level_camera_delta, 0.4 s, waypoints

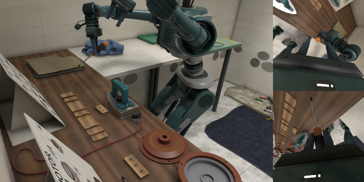R -199 377 1115, 13 96 -26, 6 25 97, 29. L -100 207 1070, -45 89 6, -77 -42 47, 55. Base. Camera 558, 2 48 88, 100 -4 0

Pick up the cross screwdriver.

R527459483498520474478 L500499501500500500500 B500500500
